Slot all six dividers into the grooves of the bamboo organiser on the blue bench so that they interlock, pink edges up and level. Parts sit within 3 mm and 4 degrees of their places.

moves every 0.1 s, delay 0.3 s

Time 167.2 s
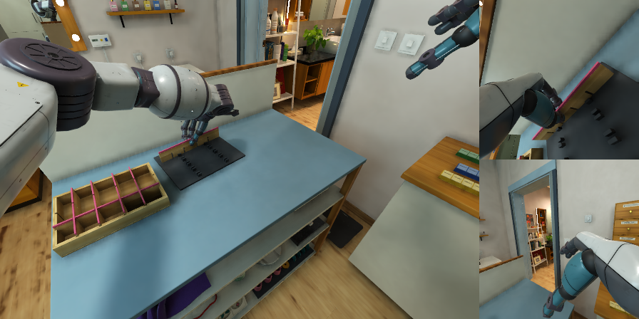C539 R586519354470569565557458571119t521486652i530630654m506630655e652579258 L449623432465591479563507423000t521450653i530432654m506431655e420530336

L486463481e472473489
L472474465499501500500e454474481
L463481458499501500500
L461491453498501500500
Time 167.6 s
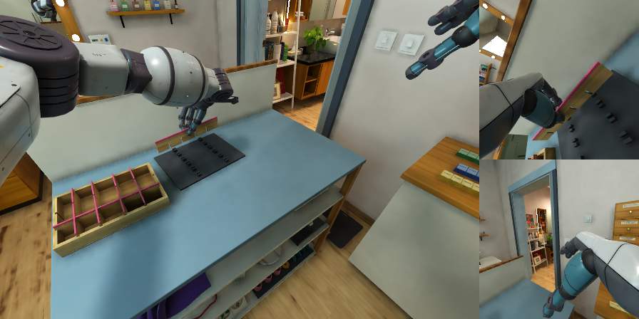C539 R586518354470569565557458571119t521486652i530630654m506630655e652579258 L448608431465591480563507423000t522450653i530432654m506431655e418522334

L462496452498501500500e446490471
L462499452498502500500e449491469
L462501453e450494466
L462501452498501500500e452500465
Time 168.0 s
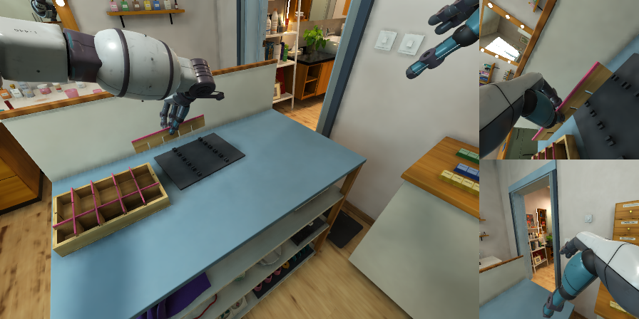C539 R586518354469569565557458571119t521486652i530630654m506630655e652579258 L435599414464591480562507422000t522450653i530432654m506431655e395512324

L461501452498501500500e453502462
L461501452498501500500e453507459
L463503452498501500500e451520456
L465504455499501500500
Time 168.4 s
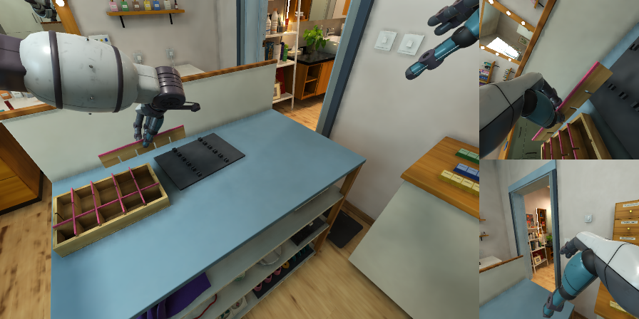C539 R586519354469569565557458571119t521486652i530630654m506630655e652579257 L418599393463591480559506420000t522450653i530432654m506431655e372510309

L469507463499501501500
L476510471e475518470
L485512480e483520480
L490513488e489518488
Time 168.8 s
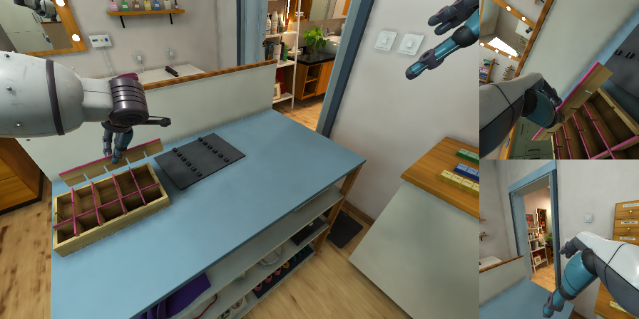C539 R586519354469569565557458571119t521486652i530630654m506630655e652579258 L402600372463591481557506418000t522450653i530432654m506431655e352517290

L494511494e496507495
L497510497499500500500e499502499
L500507498
L500504500
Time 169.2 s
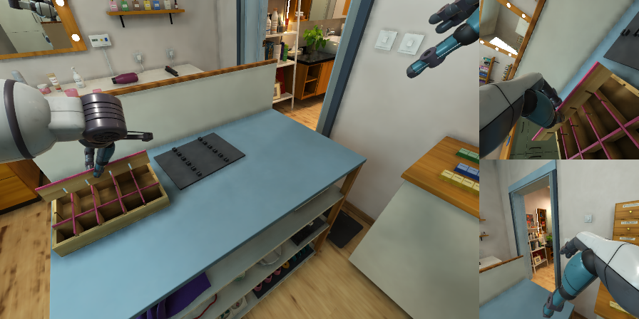C539 R586518354470569565557458571119t521486652i530630654m506630655e652579258 L394604363462591481557506418000t522450653i530432654m506431655e343525280

hold
hold
hold
hold
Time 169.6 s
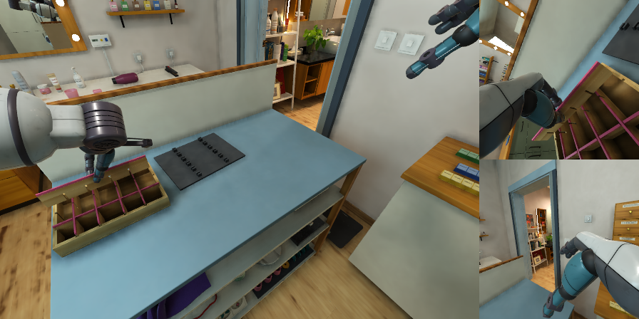C539 R586518354470569565557458571119t521486652i530630654m506630655e652579258 L393608362462590480557505418000t522450653i530432654m506431655e343526280

hold
L501501500500501500500
L503503499499502501500
L504504499498502501500
L502505500
L501505500500501500500
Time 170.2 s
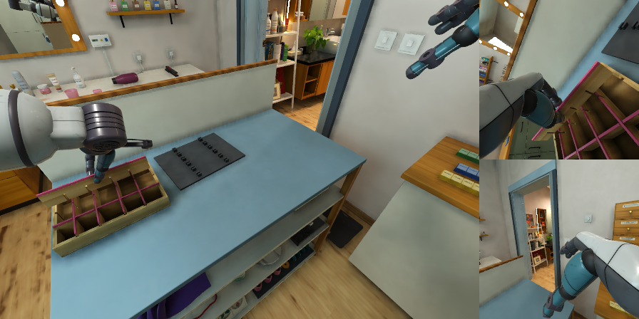C539 R586518354470569565557458571119t521486652i530630654m506630655e652579258 L393608362462590480556505417000t522450653i530432654m506431655e343526280

L500506500
L500505500
L500505500
L500505500
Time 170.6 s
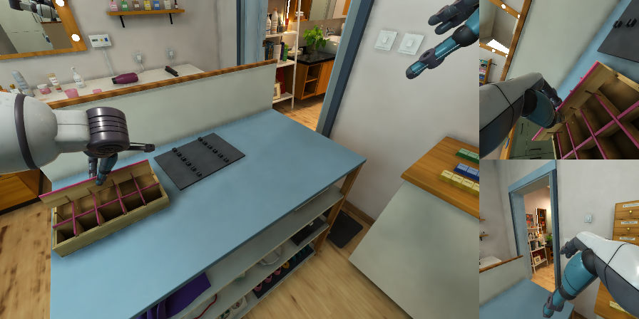C539 R586518354470569565557458571119t521486652i530630654m506630655e652579258 L394610361461590479554504416000t522450653i530432654m506431655e344526281

L500506500
L500505500t503481493m500508496
L500504500
L500503500
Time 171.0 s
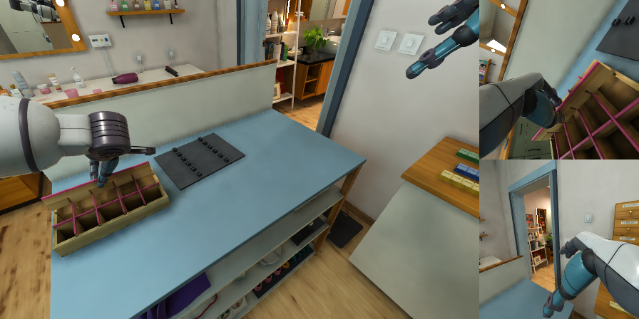C539 R586518354470569565557458571119t521486652i530630654m506630655e652579258 L394613362461590480554505416000t522450653i530432654m506431655e344527281

hold
L501501500500500501500
L501501500
L501502501
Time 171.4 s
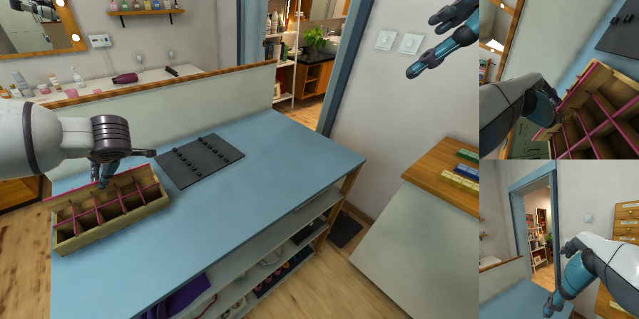C539 R586518354470569565557458571119t521486652i530630654m506630655e652579258 L394615362461590479554504416000t522450653i530432654m506432655e344528282

hold
L501501501
L501501501500500499500
L500502501
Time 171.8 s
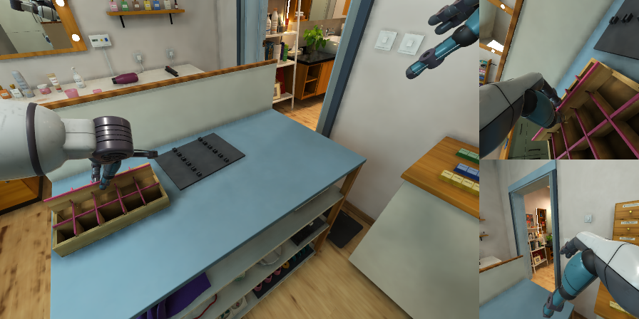C539 R586518354470569565557458571119t521486652i530630654m506630655e652579258 L395615362460589479554505416000t522450653i530432654m506431655e345528283

hold
L500502500501499499500
L501502499
L500502499
